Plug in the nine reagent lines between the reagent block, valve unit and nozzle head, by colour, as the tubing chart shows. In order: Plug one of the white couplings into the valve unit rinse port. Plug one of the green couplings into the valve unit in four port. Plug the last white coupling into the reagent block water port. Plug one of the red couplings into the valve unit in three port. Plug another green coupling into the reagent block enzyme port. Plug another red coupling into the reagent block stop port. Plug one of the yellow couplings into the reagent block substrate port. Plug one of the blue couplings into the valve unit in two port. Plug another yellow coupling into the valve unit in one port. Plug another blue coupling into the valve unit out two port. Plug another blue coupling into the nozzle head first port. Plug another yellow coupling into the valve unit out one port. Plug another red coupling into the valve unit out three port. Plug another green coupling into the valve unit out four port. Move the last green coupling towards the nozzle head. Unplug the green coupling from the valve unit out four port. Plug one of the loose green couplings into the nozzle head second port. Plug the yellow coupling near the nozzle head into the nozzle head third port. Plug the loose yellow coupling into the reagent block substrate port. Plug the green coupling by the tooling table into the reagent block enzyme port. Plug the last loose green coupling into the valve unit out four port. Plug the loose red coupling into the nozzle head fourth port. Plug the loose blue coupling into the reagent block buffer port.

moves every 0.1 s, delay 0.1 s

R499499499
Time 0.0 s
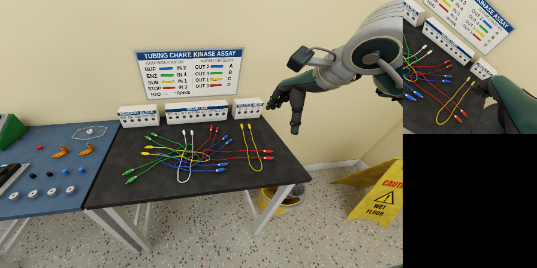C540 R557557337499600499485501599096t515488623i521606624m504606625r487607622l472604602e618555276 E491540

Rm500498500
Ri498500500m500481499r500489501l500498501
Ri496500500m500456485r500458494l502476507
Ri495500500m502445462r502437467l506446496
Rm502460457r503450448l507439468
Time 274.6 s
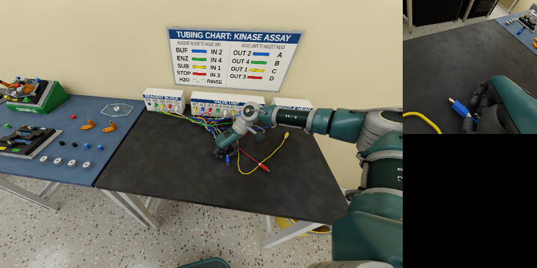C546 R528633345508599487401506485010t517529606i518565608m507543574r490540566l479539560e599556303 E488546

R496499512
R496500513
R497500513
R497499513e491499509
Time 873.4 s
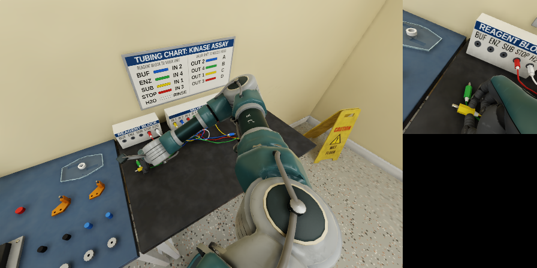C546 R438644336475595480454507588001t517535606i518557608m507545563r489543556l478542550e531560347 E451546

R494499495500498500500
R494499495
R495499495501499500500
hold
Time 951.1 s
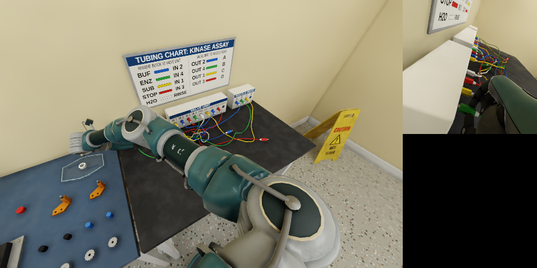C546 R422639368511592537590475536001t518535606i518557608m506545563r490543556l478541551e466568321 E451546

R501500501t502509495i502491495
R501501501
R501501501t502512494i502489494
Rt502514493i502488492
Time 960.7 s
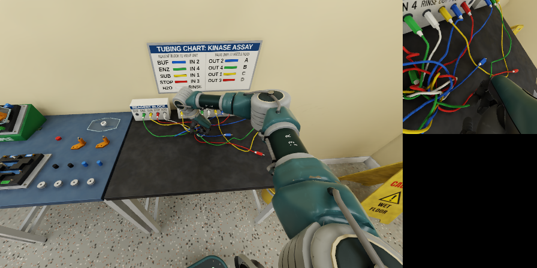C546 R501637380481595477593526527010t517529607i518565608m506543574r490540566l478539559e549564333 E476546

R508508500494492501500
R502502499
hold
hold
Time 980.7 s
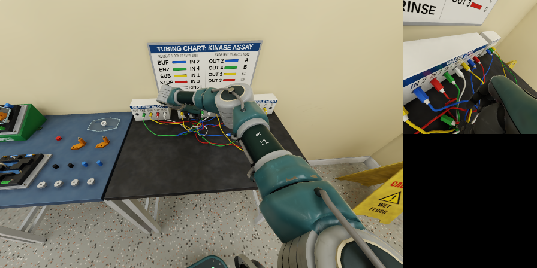C546 R492629403504599511592492537012t515528624i515565625m506544574r490540566l479539560e523560332 E476546

R497507503500505500500t500502500i500497500m500499500r501500500l500499500
R496506504500505501500i500502500m500500501r500500501
R497506504500505501500m500500501r500500501l500500501
R497507503500504501500
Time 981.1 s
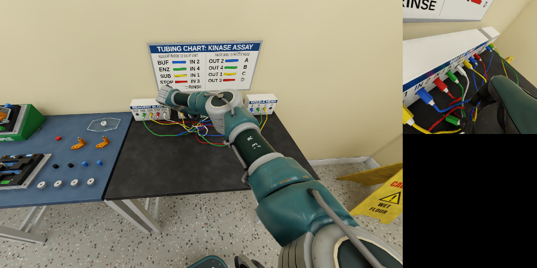C546 R490632405504599510595493531006t515531624i516562625m506543574r490540566l479538560e515565330 E476546

R498509501500503501500
R499512499500503501500
R500512499
R500512498500502501500
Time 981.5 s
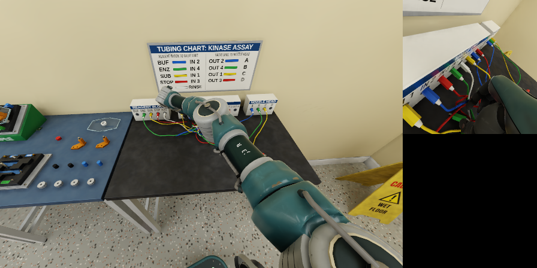C546 R490637407503599510596494526008t515531624i516563625m506544574r490540566l478539560e508570327 E476546

hold
hold
hold
R502499497
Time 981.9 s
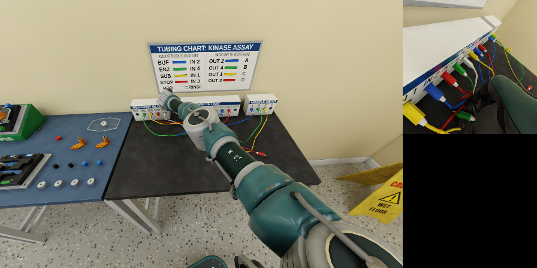C546 R489639407503600509597495525008t515531624i516563625m506544574r490540566l478539560e504572325 E476546

R501499497
hold
Ri499500500
Ri499500501
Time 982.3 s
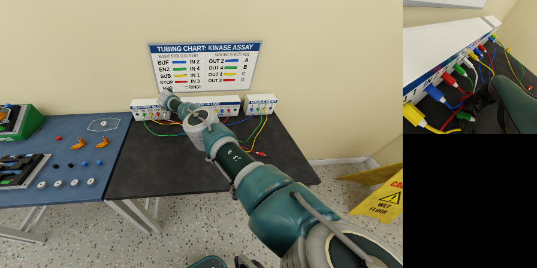C546 R489639407503600510597495525008t515531624i516563625m506544574r490540566l478539560e504573324 E476546

hold
R501499496 B501500500
R501499494 B503500500
R502499491 B505499500
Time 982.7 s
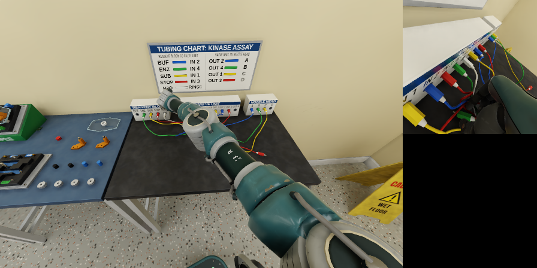C546 R489639407503600510597495525008t515530624i515564626m506544574r490540566l478539560e505572326 E476546

R503499489 B508499500
R504498488i500500499 B510499500
R504499486 B512498500
R503499484 B514498500
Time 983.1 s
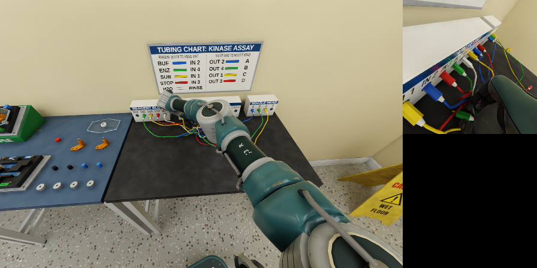C546 R491639403503599510597495525008t515530624i515563625m506544574r490540566l478539560e516568331 E476546

R504499483 B515498500
R505499483 B515498500
R504498484 B515497501
R504498484 B515497501
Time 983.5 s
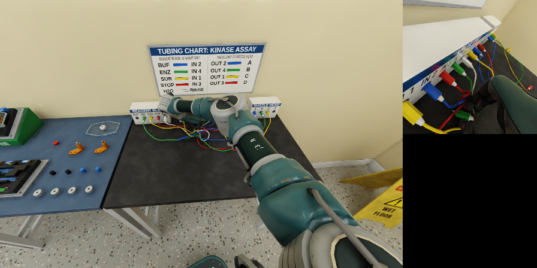C546 R493639397503599510597495525008t515530624i515563625m506544574r490540566l478539560e525565333 E476546

R503499485 B513498500
R503500487 B512499500
R502499488 B510499500
R502499491 B508499500
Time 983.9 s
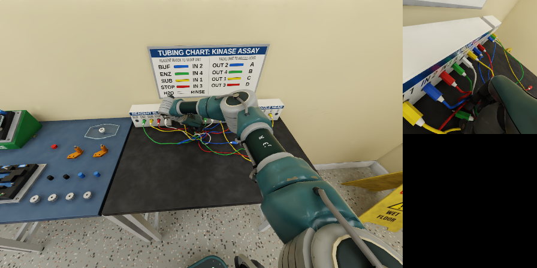C546 R494639391503599510597495525008t515530624i515563625m506544574r490540566l478539560e530564334 E476546

R501499494 B505499500
hold
R500499498
hold
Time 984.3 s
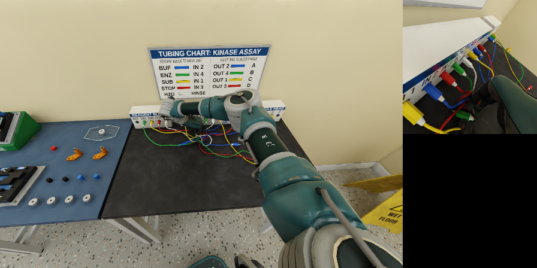C546 R494639389503599510597495525008t515530624i515563625m506544574r490540566l478539560e531563333 E476546

hold
hold
hold
R499498498500501500500
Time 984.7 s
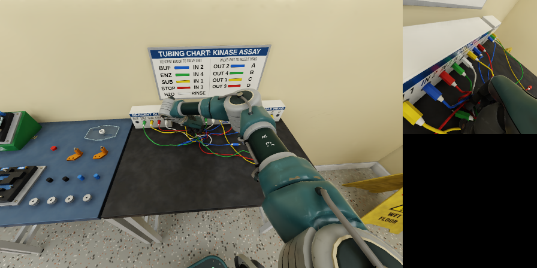C546 R494639390503600509597495525008t515530624i515563625m506544574r490540566l478539560e531563333 E476546

R499497498500503500500
R499496498501504500500
R499496498501504500500
R498497498500503500500
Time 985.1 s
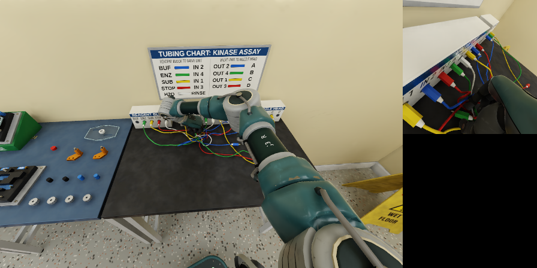C546 R494638389503599510598495521008t515530624i515563625m506544574r490540566l478539560e530563333 E476546

R496498498500503500500
R495500497500504499500
R495500497500504499500
R497502498
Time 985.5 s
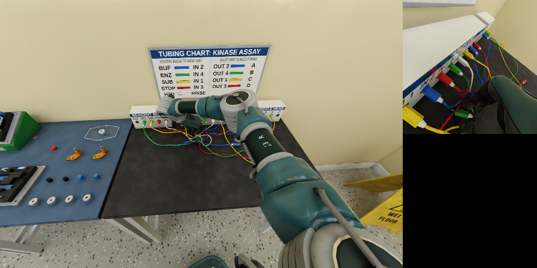C546 R493638389504599509599494515008t515530624i515563625m506544574r490540566l478539560e527564333 E476546

R499504499
R502504499
R503503498
R503502498
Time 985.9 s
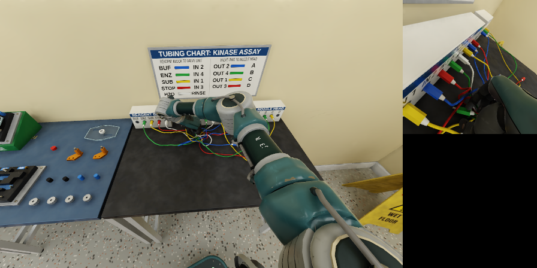C546 R493639389504599509599494514008t515530624i515563625m506544574r490540566l478539560e527565333 E476546

R503502499
R503502499
R503503499
R502503498
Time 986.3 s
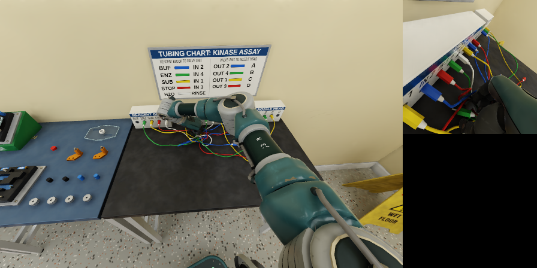C546 R494641389504599509599494514008t515530624i515563625m506544574r490540566l478539560e528566333 E476546

R502504499
R502504499
R501504499
R500503498
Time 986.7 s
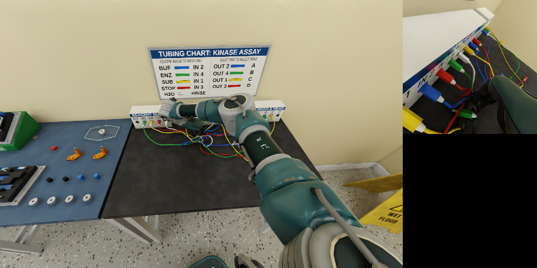C546 R495643389504599509599494514008t515530624i515563625m506544574r490540566l478539560e528567333 E476546

Ri500501501
Rm499500500
hold
hold
